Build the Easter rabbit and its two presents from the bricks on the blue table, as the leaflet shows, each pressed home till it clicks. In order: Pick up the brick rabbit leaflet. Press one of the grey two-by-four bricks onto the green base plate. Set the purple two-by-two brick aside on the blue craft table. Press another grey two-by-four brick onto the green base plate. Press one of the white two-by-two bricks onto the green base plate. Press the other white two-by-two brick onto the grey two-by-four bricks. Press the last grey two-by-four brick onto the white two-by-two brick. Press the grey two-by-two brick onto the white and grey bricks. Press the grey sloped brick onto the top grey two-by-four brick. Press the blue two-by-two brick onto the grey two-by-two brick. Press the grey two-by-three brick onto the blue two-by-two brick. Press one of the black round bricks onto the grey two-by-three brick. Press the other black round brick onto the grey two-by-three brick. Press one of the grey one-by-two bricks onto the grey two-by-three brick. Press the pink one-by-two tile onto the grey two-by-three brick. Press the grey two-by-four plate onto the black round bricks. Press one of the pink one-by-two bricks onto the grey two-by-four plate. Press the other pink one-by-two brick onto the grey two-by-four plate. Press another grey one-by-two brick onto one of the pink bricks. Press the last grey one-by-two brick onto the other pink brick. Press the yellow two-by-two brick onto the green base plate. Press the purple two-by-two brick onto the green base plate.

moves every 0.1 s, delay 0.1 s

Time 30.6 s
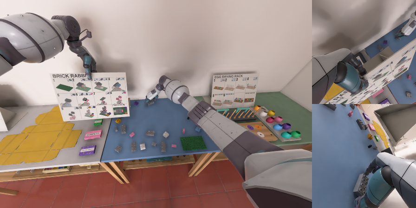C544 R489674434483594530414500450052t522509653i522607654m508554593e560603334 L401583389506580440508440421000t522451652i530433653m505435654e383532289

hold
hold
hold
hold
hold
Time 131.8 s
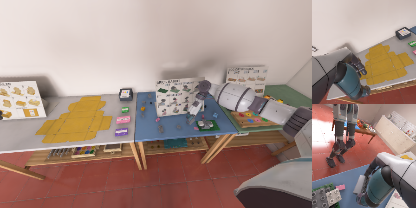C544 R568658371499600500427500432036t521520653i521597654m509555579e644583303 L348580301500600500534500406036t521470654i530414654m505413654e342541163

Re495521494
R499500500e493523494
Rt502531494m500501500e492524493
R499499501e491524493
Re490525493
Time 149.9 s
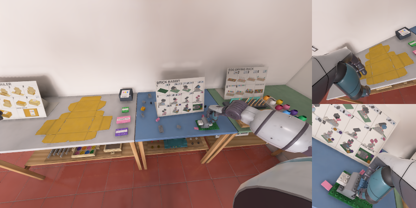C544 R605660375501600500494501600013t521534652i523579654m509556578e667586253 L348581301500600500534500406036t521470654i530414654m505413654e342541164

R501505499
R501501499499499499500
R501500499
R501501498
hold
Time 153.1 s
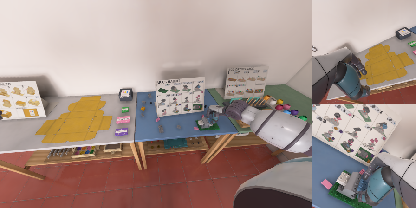C544 R605658373502600499493501600024t521527653i522588654m509555589e668584252 L348580301500600500534500406036t521470654i530414654m505413654e342541163

R488476509500507502500t500498500i500503500m500500502
R476481517500511503500m500500501e496493530
R471487521500513503500e495487540
R473488522500512502500e492494538
R477490520500511501500e487511529
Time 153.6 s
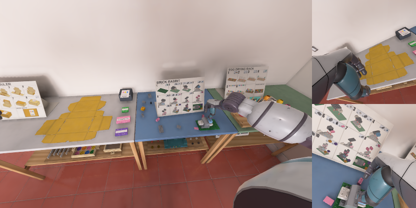C544 R596649380497600499509501600027t521526653i522591654m509554592e665581265 L348580301499600500534500406036t521470654i530414654m505413654e342540163

R479489519500510501500e479534522
R479483521501510500500e469550521
R478481522501510499500e460559523
R476478526500509498500e457551530
R475482528500508497500e459535537
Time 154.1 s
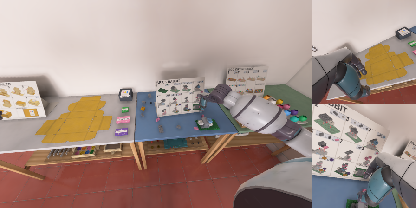C544 R585641391496600500527501596027t521526653i522591654m509554592e649603277 L348580301499600500534500406036t521470654i530414654m505413654e342541164

R475485529500507497500
R477489525500506498500
R482492520500505498500
R487495514500504498500
R492497509500504499500
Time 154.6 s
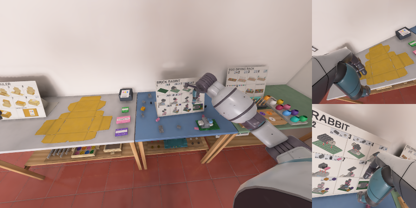C544 R574635402500600499537501593027t521526653i522591654m509554592e634610293 L348580301499600500534500406036t521470654i530414654m505413654e342540163

hold
hold
hold
hold
R500500500
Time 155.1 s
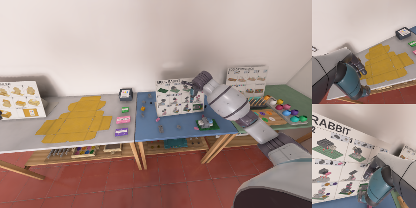C544 R573634404500600499540501592027t521526653i522591654m509554592e633611294 L348580301500600500534500406036t521470654i530414654m505413654e342540163

B501504500
B502511500
B504519500
B506526500
B508531500
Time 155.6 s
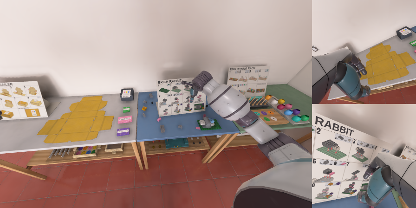C544 R572635404500600499540501592027t521526653i522591654m509554592e632611294 L348580301499600500534500406036t521470654i530414654m505413654e341541163

B508534500
B508534500
B507531500
B506525500
B504518500
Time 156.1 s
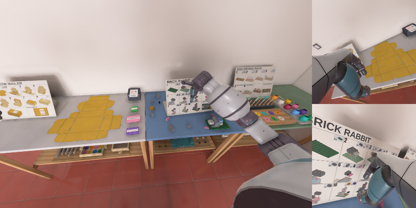C544 R573634404500600499540500592027t521526653i522591654m509554592e633611294 L349580301500600500534500406036t521470654i530414654m505413654e343540163

B503510500
hold
hold
hold
hold
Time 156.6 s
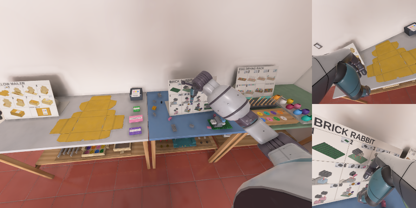C544 R572635404500600499540501592027t521526653i522591654m509554592e632611294 L348580301500600500534500406036t521470654i530414654m505413654e342540163

hold
hold
hold
hold
R501499500
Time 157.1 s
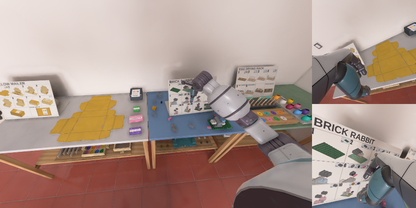C544 R573634404500600499540501592027t521526653i522591654m509554592e633611294 L348580301500600500534500406036t521470654i530414654m505413654e342541163

R500493500500502501500
R499485501501503502500
R498477504502505503500
R497471507502506504500
R494463511503506505500
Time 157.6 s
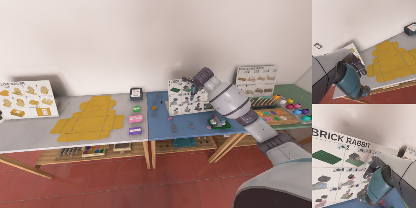C544 R572626405496600501546501589027t521526653i522591654m509554592e631610297 L348580301500600500534500406036t521470654i530414654m505413654e342541163

R491458516503505506500
R487456521503506506500
R484456525503507505500e475490533
R479460530503508504500e469488537
R476464533503510504500e463488538
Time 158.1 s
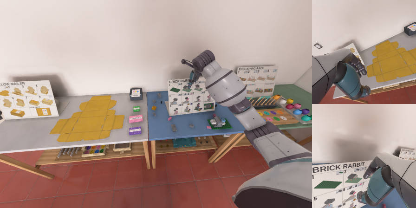C544 R565605417487599508555501583027t521526653i522591654m509554592e619607311 L348580301499600500534500406036t521470654i530414654m505413654e342540163

R470473536503512504500e455490538
R466481537503513503500e451491536
R461491537503514502500e448493533
R458499536504515502500e447494529
R457508535504515502500e447495524
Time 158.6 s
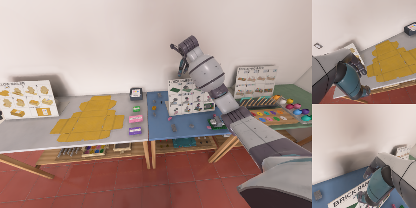C544 R547597435483598515573502569027t521526653i522591654m509554592e595602328 L348580301499600500534500406036t521470654i530414654m505413654e342540163

R457514533504515501500e448496520
R459521531504514501500e449498515
R460528529504514501500e451500511
R464534526504513501500e455501506
R467541523504512501500e459503503
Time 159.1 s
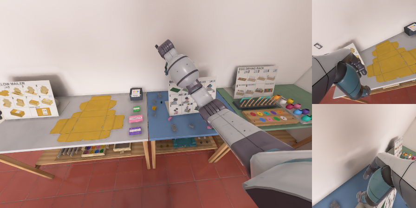C544 R527607450486596523587501549027t521526653i522591654m509554592e569600335 L348580301499600500534500406036t521470654i530414654m505413654e342540163

R472546519504511501500e464506500
R476550516503509501500e467507498
R480553513503508501500e472508496
R484555511503507501500
R488557508503506500500
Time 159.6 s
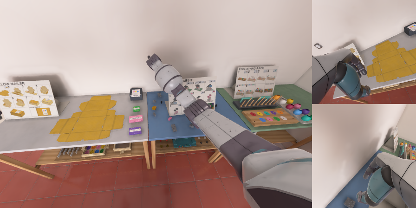C544 R515632458488595529594501535027t521526653i522591654m509554592e553602335 L348580301499600500534500406036t521470654i530414654m505413654e342540163

R490558506502505500500
R493554505502504500500
R496551503502503500500
R498545501502502500500
R500540500501502501500
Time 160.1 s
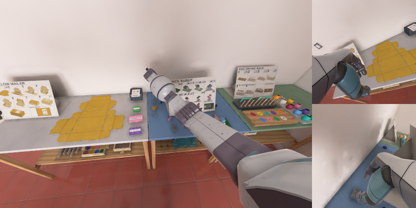C544 R512657460490594532596500528027t521526653i522591654m509554592e543605332 L348580301500600500534500406036t521470654i530414654m505413654e342540163

R500532500
R501524500
R500514499
hold
hold
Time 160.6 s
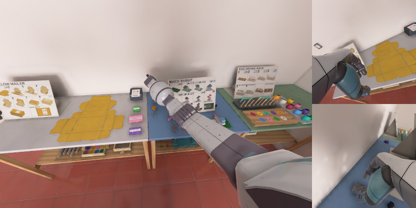C544 R512667460490594532596501527027t521526653i522591654m509554592e541606331 L348580301500600500534500406036t521470654i530414654m505413654e342540163

hold
hold
R499501502501503499500
R498501504501505499500
R497503504
R499505504
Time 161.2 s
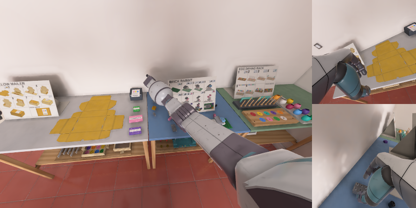C544 R511667461492594534597500523027t521526653i522591654m509554592e537603333 L348580301500600500534500406036t521470654i530414654m505413654e342540163

R499510505
R499513506t500501500
R499514506t500505500i500496500
R499511505t500508501i500493501
R498506502t500510501i501490501
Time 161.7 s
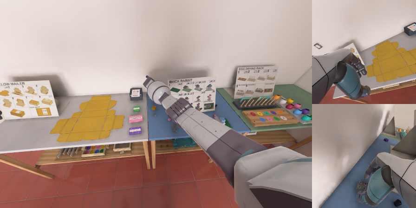C544 R511673463492594533597500523023t521528653i522589654m509554592e530596335 L348580301500600500534500406036t521470654i530414654m505413654e342540163

Rt500510500i501489500
Rt500502499i501495499
R501500500t501510496i502487496m500500498
Rt502521493i503479493m500499496
Rt503527492i504475492
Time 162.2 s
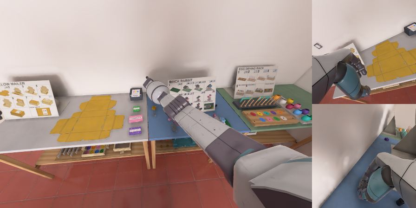C544 R510674464492594534597500523013t521534653i523581655m509554591e529596335 L348580301500600500534500406036t521470654i530414654m505413654e342540163

Ri504476492m500500496
Rt503526492i504475492m500500496
Rm500500496
R500497500m500500496
R500491499500499500500
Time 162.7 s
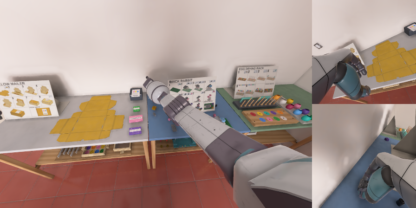C544 R510674464492594534597500523012t521535653i523581655m509554585e529596335 L348580301500600500534500406036t521470654i530414654m505413654e342540163

R498486494500497500500i504475491m500500496
R495485484500495500500e534534487
R491483474501493500500e539539482
R490479465501493501500m500501498e540540479
R489474458501494501500e536536477
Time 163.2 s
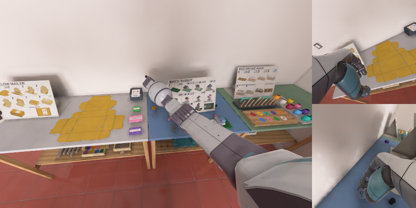C544 R508666457490594534595499530012t521535653i523581655m509554580e545611328 L348580301500600500534500406036t521470654i530414654m505413654e342540163

R489472453500495501500e532532478
R490471451500496501500e529527479
R493470450500496501500e527523481
R496471450500496500500e526519482
R500470450500495500500e527516483
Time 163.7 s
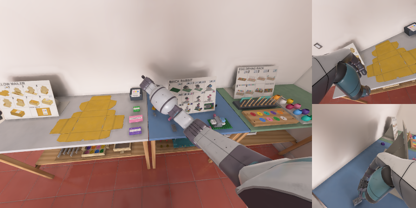C544 R504651433486592535593500537012t521535653i523581655m509555579e561625317 L348580301500600500534500406036t521470654i530414654m505413654e342541163

R506472451499494500500e530514483
R513474451499492500500e535512482
R521476454499491500500e541509481
R531479458498489500500e549506480
R541483463498488500500e556503478
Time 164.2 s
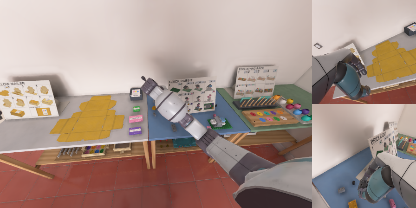C544 R510637410482592534587499549012t521535653i523581655m509555579e580631308 L348580301500600500534500406036t521470654i530414654m505413654e342541163

R548489469498487500500e563499475
R552492475498486499500
R555496480498486499500
R557499483498486500500
R558503485498486500500e570479463
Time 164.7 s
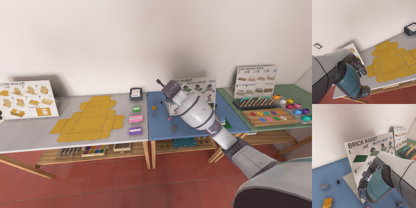C544 R534632396475593528574500567012t521535653i523581655m509555579e612628294 L348580301500600500534500406036t521470654i530414654m505413654e342541163

R558504487499486500500e569473462
R558505489499486499500e566468460
R557506490499487500500t504526492m500501500e560466458
R556506491500487500500
R555509490500487500500e545470455
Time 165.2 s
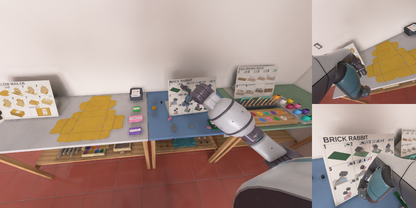C544 R562635390471594519556500583013t521535653i523580655m509555579e644613275 L348580301500600500534500406036t521470654i530414654m505413654e342541163

R555510490500487500500e531485453
R556510490500487500500e524488453
R557511490500487500500e523483456
R558510490500487500500e523477460
R557514489499487500500
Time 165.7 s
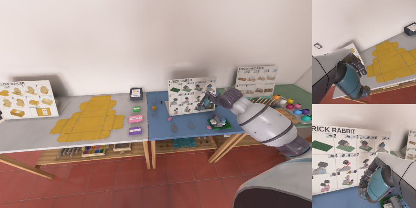C544 R590639385467594512535500594013t521535653i523580655m509556579e658603253 L348580301500600500534500406036t521470654i530414654m505413654e342541163

R556514489500487500500
R555514489500486500500
R554515488500486500500
R552514489500486500500
R546513490500486500500
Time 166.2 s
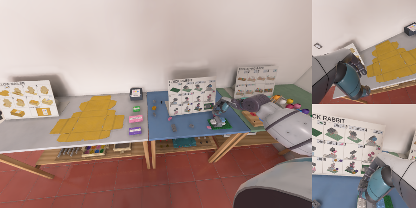C544 R618646379465594504511500599013t521535653i523580655m509556579e665594240 L348580301500600500534500406036t521470654i530414654m505413654e342541163

R536510492500486500500
R524508495500488500500
R512508498500492500500
R504509499499496499500
R501506499
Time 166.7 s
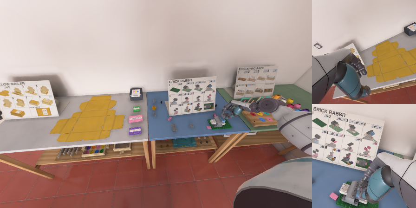C544 R631651376465593497492500600013t521535653i523580655m509556579e665593239 L348580301500600500534500406036t521470654i530414654m505413654e342541163

hold
hold
hold
R498503499501501499500
R497506498
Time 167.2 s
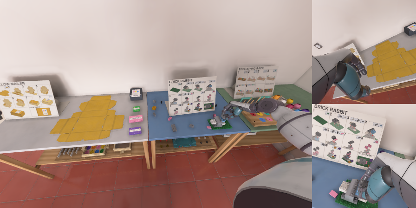C544 R632652376466594497492500600013t521535653i523580655m509556579e665593239 L348580301500600500534500406036t521470654i530414654m505413654e342541163

R497508498501501499500
R499506500
R499505501
R500503501
R500502500
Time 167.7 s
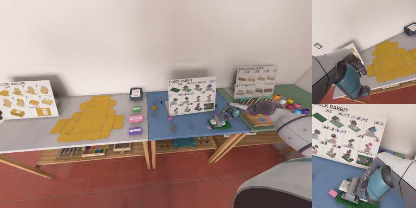C544 R631655376467594498493500600013t521535653i523580655m509556579e665594239 L348580301500600500534500406036t521470654i530414654m505413654e342541163

R500501498
R501501499
R501501501
R500501502
R498501501t505526492i504476492
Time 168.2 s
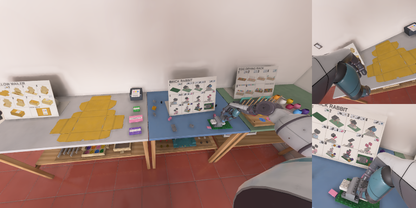C544 R631655376467594498493499600013t521535653i523580655m509556579e665595239 L348580301500600500534500406036t521470654i530414654m505413654e342541163

R499502500
R501502499
hold
R500503499
R500506500
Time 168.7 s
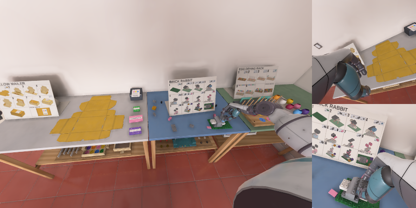C544 R631655376467594498493499600013t522535653i523580655m509556579e665595239 L348580301500600500534500406036t521470654i530414654m505413654e342541163

R500508500
R500509500
R500508500
R500508500
hold
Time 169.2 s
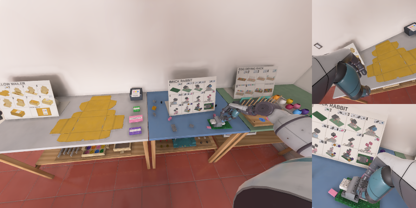C544 R631656376467594498493499600013t523535653i523580655m509556579e665595239 L348580301500600500534500406036t521470654i530414654m505413654e342541164

hold
R500504500t502513497i502488497
R501501500t499500500i500499500
Rt500499500i500501500
R500501500
Rt500500499
Rt500499500i500501500
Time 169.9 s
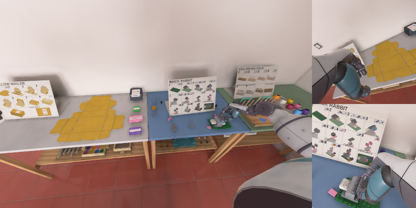C544 R631656376467594498493500600016t522533653i523583655m509556579e664595239 L348580301500600500534500406036t521470654i530414654m505413654e342541163

Rt500496500i499505500m500500501
Rt500494500i499506499m500499506
Rt499496500i499505500m500498509
Rm500498509
R501495500m499500507
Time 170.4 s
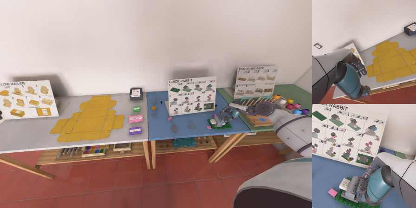C544 R631656376467594498493500600024t522527653i522589655m509554587e664595239 L348580301500600500534500406036t521470654i530414654m505413654e342540163

R501487500i500499500m499501505
R502481505i500499500m500500503
R505480514499499501500m500500502
R511484528499498502500t500503500i500497500
R517491540499498503500t500504499i500495499m500501500
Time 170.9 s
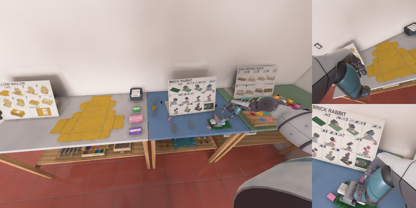C544 R633648381465594497492500600023t522528653i522588655m509554593e666592245 L348580301500600500534500406036t521470654i530414654m505413654e342541164

R521498544500498502500t500500501i500498500m500501500
R521500540500497500500t500500501i500498500e500481543
R520501533500496498500t500506499i501493499m500500498e499480540
R518502530501495497500t500501500i500499500m500500501e496485537
R514505528502494496500i500502500m500500501e490498534
